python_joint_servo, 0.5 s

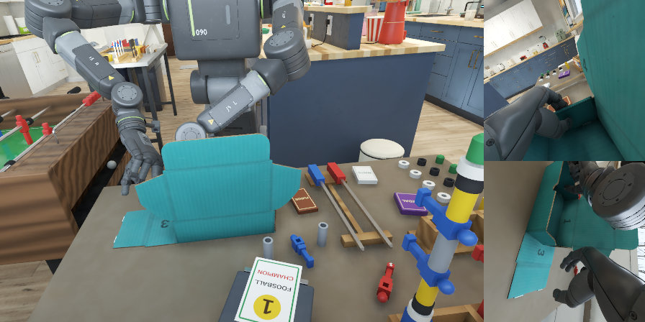R joints 93 28 -130 95 15 -32 43, 560 -112 89, 57 -29 -77, 37 93 -8, 43, tips 15 18 125, 23 76 126, 6 76 125, -10 41 65, -21 40 59. L joints 71 3 -108 55 54 -112 166, 508 177 47, 18 36 -92, 24 -92 -31, 5, tips 17 -37 124, 23 -58 124, 6 -58 124, -10 -44 57, -22 -41 51. Torso joints 330. Base. Camera 1056 201 450, -87 -12 -48, -11 99 -5
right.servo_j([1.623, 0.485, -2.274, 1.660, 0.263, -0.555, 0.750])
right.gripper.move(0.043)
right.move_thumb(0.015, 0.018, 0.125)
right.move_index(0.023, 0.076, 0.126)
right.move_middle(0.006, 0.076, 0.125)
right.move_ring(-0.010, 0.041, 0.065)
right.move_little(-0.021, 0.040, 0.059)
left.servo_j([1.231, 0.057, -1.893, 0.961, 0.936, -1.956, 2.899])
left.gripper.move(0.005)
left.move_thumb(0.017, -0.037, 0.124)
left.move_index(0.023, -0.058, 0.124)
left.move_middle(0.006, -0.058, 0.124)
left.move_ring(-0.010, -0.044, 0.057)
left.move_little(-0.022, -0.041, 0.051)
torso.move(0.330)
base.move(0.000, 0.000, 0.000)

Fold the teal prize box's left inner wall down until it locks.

right.servo_j([1.697, 0.371, -2.313, 1.427, 1.198, -0.534, 0.151])
right.gripper.move(0.044)
right.move_thumb(0.015, 0.017, 0.125)
left.servo_j([1.143, -0.079, -1.884, 0.686, 0.830, -1.994, 2.795])
left.gripper.move(0.000)
left.move_thumb(0.017, -0.052, 0.119)
left.move_index(0.022, -0.053, 0.123)
left.move_middle(0.005, -0.053, 0.122)
left.move_ring(-0.010, -0.043, 0.057)
left.move_little(-0.022, -0.041, 0.052)
